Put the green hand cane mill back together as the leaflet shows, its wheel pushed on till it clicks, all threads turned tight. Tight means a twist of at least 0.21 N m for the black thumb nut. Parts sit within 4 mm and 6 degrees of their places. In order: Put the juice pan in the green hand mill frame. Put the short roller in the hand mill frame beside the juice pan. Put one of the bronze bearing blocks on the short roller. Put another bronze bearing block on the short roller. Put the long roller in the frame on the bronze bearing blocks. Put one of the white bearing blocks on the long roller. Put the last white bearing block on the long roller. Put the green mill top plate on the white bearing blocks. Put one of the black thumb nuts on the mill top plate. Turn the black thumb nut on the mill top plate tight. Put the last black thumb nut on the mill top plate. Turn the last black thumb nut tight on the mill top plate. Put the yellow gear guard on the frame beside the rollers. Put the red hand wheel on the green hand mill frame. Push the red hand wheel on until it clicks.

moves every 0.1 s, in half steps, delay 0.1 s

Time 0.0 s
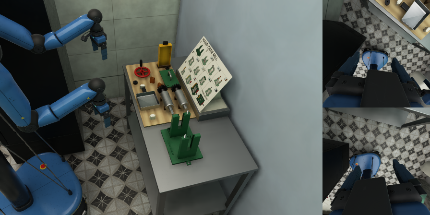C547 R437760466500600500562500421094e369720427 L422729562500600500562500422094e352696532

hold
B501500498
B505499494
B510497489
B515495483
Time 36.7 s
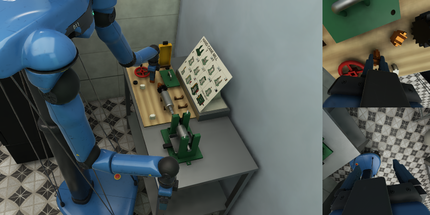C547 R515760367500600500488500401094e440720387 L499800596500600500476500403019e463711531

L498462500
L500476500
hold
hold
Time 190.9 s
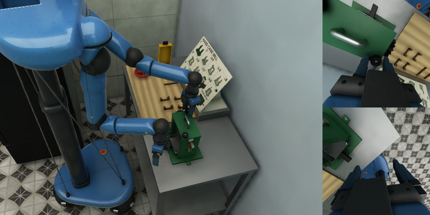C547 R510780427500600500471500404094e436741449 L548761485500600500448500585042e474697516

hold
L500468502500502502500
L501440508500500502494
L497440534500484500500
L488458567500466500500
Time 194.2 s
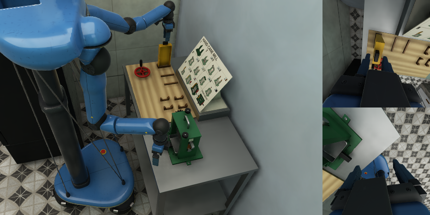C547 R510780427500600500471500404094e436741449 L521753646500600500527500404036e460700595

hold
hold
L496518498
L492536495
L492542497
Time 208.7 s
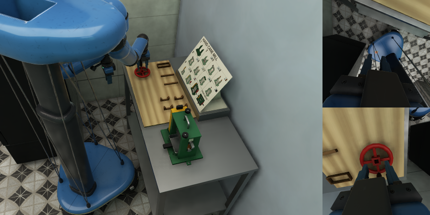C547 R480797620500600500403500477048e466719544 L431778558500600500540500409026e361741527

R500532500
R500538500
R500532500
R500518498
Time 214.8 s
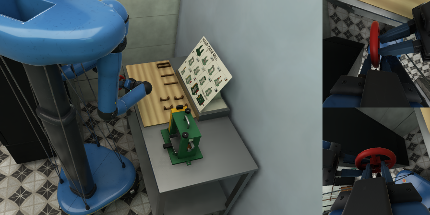C547 R446781554424538552557577528028e446739459 L438778552500600499534499406027e366741525

B475467434
B475468434
R490500497 B477471439
B481476449
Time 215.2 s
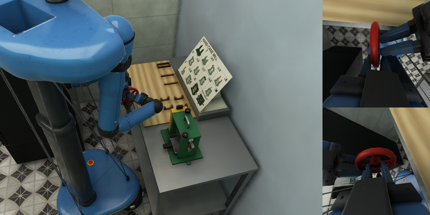C547 R468780526435537566561577517028e449739435 L459778525499600500515500401027e383741514

B486482463
B493490478
B498495489
B498491485
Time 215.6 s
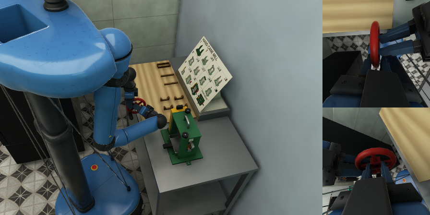C547 R477780508443537574563577509028e447739420 L468778508499600500503500400027e392741507

B496482471
B494473456
B491466444
B489461436
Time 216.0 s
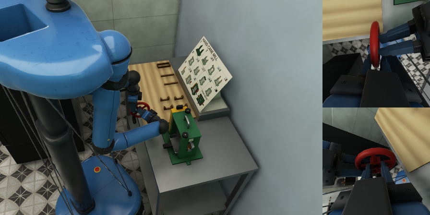C547 R484781498450539578564577503028e448739411 L475778500500600499494499400027e400741502

B489460434
B489462436
B491467444
B493474455
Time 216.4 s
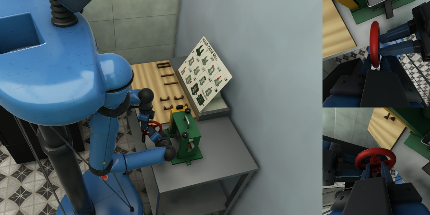C547 R501781465466537586563577491028e447739389 L492778468499600500475500403027e418741488

B495482469
B498491485
hold
hold
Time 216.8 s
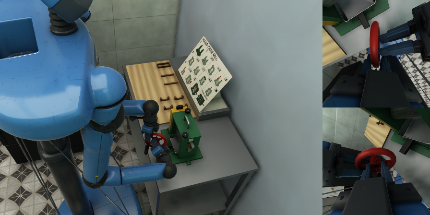C547 R505780448475537589562577485028e444739378 L497778452499600500465500406027e426741479

hold
hold
hold
R524496482511490489500
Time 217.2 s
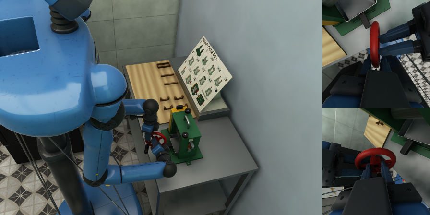C547 R505781450475538589562577485028e445739378 L497778454499600500465499406027e426741479

R557492471522484474500
R590488462530482460500
R610486456536482453500
R617486450540484451500
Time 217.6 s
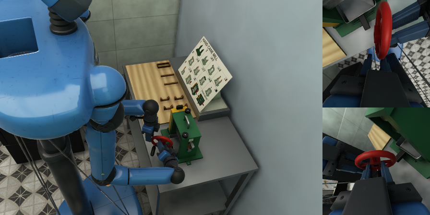C547 R516779444473529592576565502028e455741382 L498778453500600500466500406026e426741479

R577490465527492466500
R491500509489510509500
hold
R491508515
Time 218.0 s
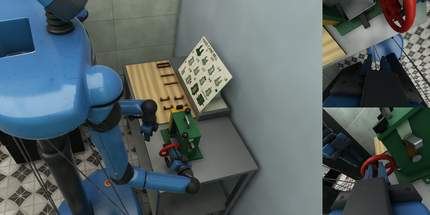C547 R524777438468520593584551518006e468741383 L497777452501600500465501406026e425741479

hold
hold
hold
R496498498
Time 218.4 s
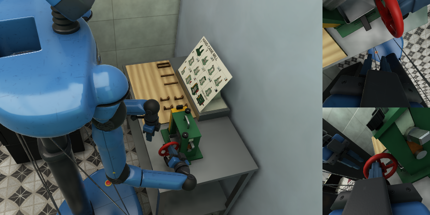C547 R524778440470522593583554514000e466741383 L499778453500600500466500406026e426741479

R500500500
hold
hold
hold
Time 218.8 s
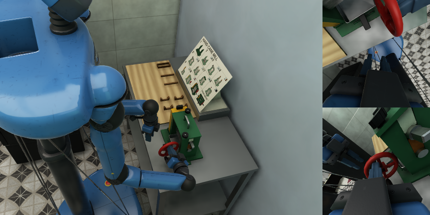C547 R523778439470522593583554514000e465741383 L498778453500600500466500406026e426741479

hold
hold
hold
hold
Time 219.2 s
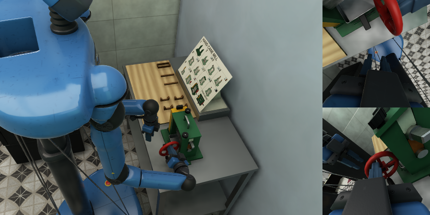C547 R524778440470522593583554514000e465741383 L498778453500600500466500406026e426741479

hold
hold
hold
hold
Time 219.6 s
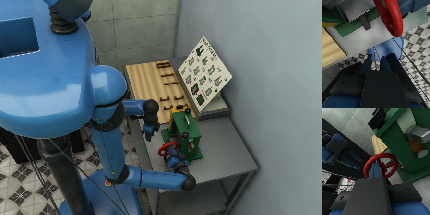C547 R524778440470522593583554514000e465741383 L498778453500600500466500406026e426741479

hold
hold
hold
hold
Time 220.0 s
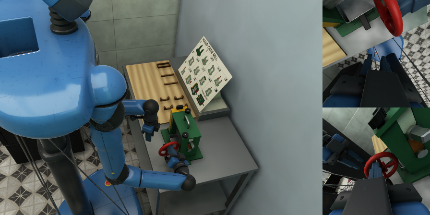C547 R524778440470522593583554514000e465741383 L498778453500600500466500406026e426741479

hold
hold
hold
hold
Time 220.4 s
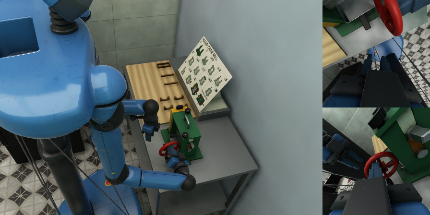C547 R524778440470522593583554514000e465741383 L498778453500600500466500406026e426741479

L505498488500486500504
L512498477502472500500
L517498469502466502500
L517498467502462502500
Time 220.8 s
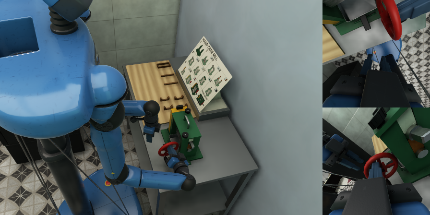C547 R524778440470522593583554514000e465741383 L499778450500600501476501403026e428741478

L517498469502462500500
L517498469502462500500
L515498469502462500500
L515498469502464500500
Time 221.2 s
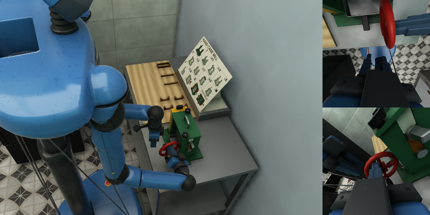C547 R524778440470522593583554514000e465741383 L503778443499600502505502400030e434740475

L517496467502464500500
L517498469504464498500
L516502475502470498500
L516508483500478500500
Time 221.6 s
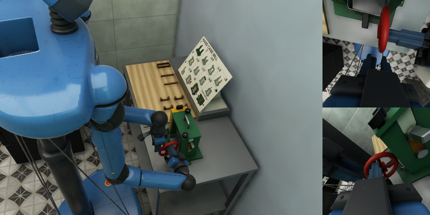C547 R524778440470522593583554514000e465741383 L507777437498600505532505405030e440739471

L514516497500488500500
L514522505
L513524507
L511524507500500500500
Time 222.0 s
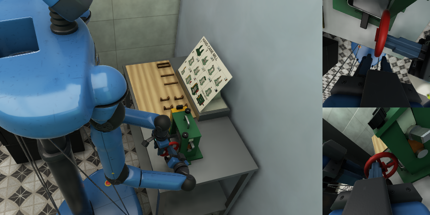C547 R524778440470522593583554514000e465741383 L510781435498600505542505410030e442738469

L508514503
L502504500
hold
L498500502500500500470
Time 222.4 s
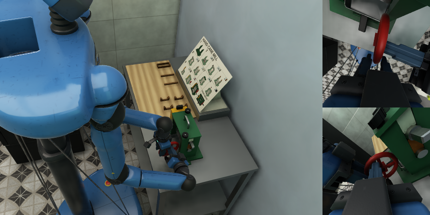C547 R524778440470522593583554514000e465741383 L512784436498600505542505410030e443738469

hold
hold
hold
hold
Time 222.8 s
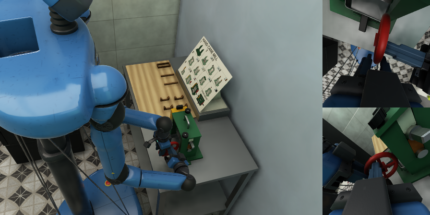C547 R524778440470522593583554514000e465741383 L512784436497600505542505410021e443738469

hold
hold
hold
R500498500500500500512
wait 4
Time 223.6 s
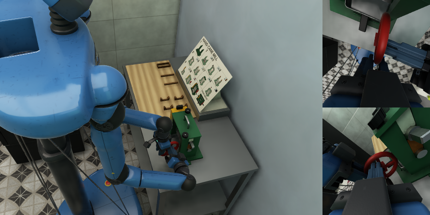C547 R524778440470522593583554514009e465741383 L512784436497600505542506410019e443738470

hold
R499498494
R502498482
R504498478504498498528 L500494500
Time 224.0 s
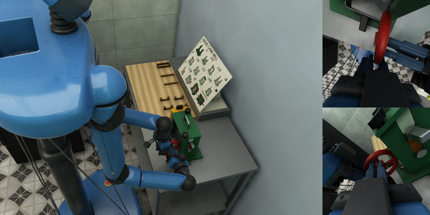C547 R524778439470522593583554514012e465741383 L512784436497600505542506410019e443738470

R503498486508496497500 L494486499500502498500
R500500496512494497500 L490482499500504498500
R496500498514494495500 L490480501500504500500
R496500498514496495500 L492478501500504500500
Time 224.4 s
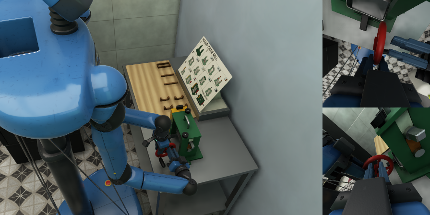C547 R524778436467516593583551520024e468741383 L510782436498600505541505409018e442738470

R498502498512496495500 L490478499500504500500
R498502498514496495500 L492484499
R496502498514496497500
R496504500514496497500
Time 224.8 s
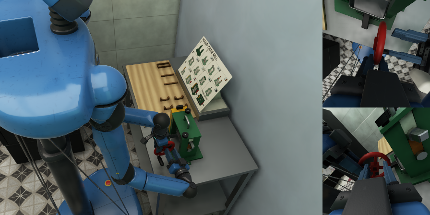C547 R524779436465507593584546528039e471741382 L509778436498600505539505408018e442738470

R498504500514496495500
R498504500512496495500
R498502498512498495500
R496502498510498497500
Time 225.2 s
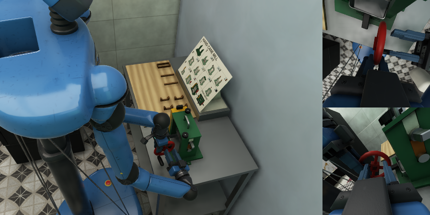C547 R523779435462498593585540535039e476741382 L509778436498600505539505408018e442738470

L498498500
hold
hold
hold
R498502500497500506496
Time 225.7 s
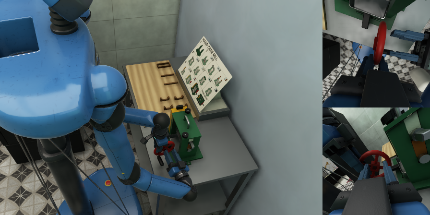C547 R523780435462495592585538537039e478740382 L509778436498600505539505408018e441738470

R494504499495498512500
R494504501495498514500
R494504501495498516500
R494504499493500515500
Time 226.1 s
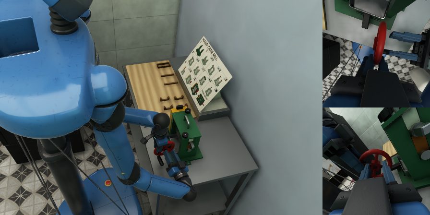C547 R522780435461495592582545537035e478740382 L509778436498600505539505408018e441738470

R494504499493500513500
R494504499495498514500
R494504501495498514500
R494504501495498514500
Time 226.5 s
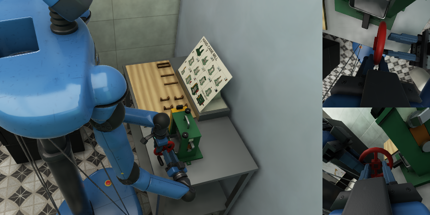C547 R521781435461495592576555535035e477740382 L508778436498600505539505408018e441738470

R494504499495498516500
R496502500493498515500
R496502502493500513500
R493502505
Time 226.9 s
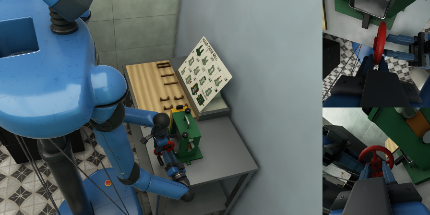C547 R520782435460495592568565533035e477740382 L509778436498600505539505408018e441738470

R491500509500500504500
R493500513
R493500513
R493500513
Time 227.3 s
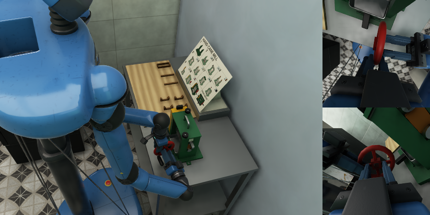C547 R519783437461495592565569532035e476741383 L509778436498600505539505408018e441738470

R495498512
R497498508
hold
hold
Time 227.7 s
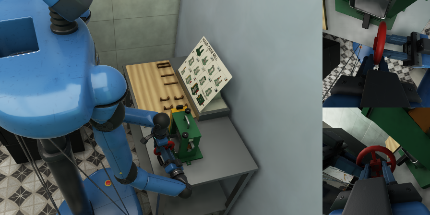C547 R517783440461495592565569532035e475741383 L508778436497600505539506408018e441738470

R500498502500500500464
hold
hold
hold
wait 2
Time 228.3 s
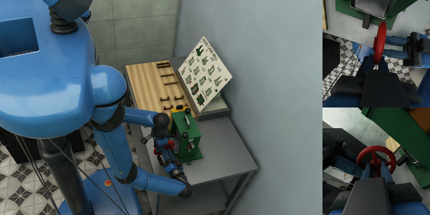C547 R517783440460494592565569532028e475741383 L508778436498600505539506408018e441738470

R500500500
hold
hold
L500500498500500500510
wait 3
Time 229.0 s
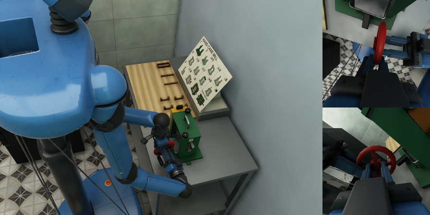C547 R517783439460494592565569532028e475741383 L509778436498600505539505408024e442738470

L498500500
R502502502 L490500497
R504506502 L482498494
R504510502 L481498492
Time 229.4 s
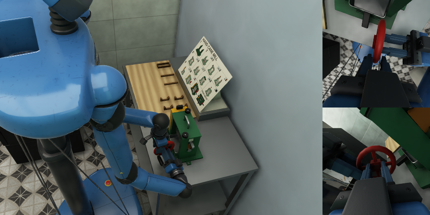C547 R518783440461495592565568532028e475741383 L507778435498600505539505408028e441738470

R504510502 L481500492
R504508502 L481500492
R504508498500500498500 L480500494
R507506485500506496500 L484502505
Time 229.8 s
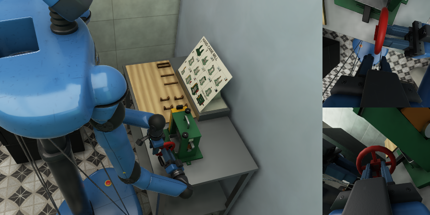C547 R519786440461495592566568532028e478740383 L503778434498600505539505408028e438739471

R511500469501510494500 L488502517
R513498461503512494500 L492500523
R515496461503512492500 L492502523
R521494462503514490500 L492502523
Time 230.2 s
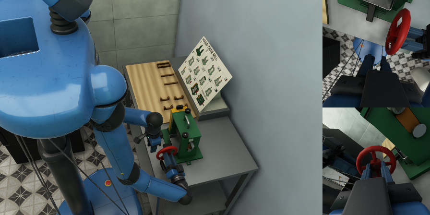C547 R521786433468496594571565527028e477740382 L501778438498600505539505408028e435740473

R528492458503516488500 L492502521
R536488457503516484500 L495502516
R544484460504518482500 L497500506
R549480470504514480500
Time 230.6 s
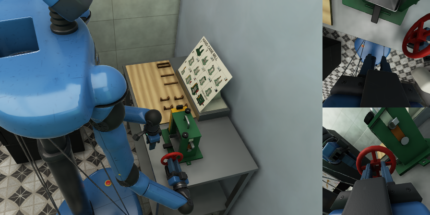C547 R528784424479496598580556519028e476740380 L499779441498600505539505408028e433740475

R550480482502508476500
R549480496502500472500
R546480506505496470500
R545478512505494470500
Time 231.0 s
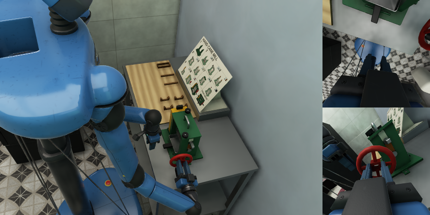C547 R539780421482498598590539517028e482739378 L499779441498600505539505408028e433740475

R545478516503494470500
R547480516505492470500
R545480516505492470500
R543482514504494474500
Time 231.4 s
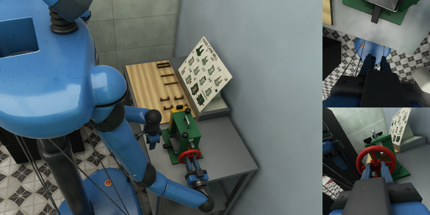C547 R550776425476499597596517524028e494736378 L499779441498600505539505408028e433740475

R535484511504496478500
R520490506501498486500
hold
hold
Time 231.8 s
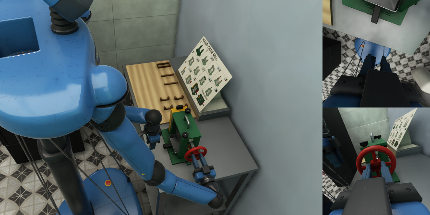C547 R556773426473501596596503526028e502733378 L499779441497600505539506408028e433740475

R498498500
R500498502502500500500
R497500512
R494500522502498502500
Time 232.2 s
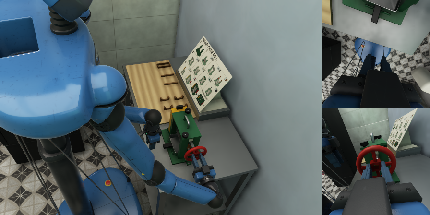C547 R556773427474501596596503526028e502733378 L499779441498600505539505408028e433740475

R492500523
R494498520
R495498516
R495498514
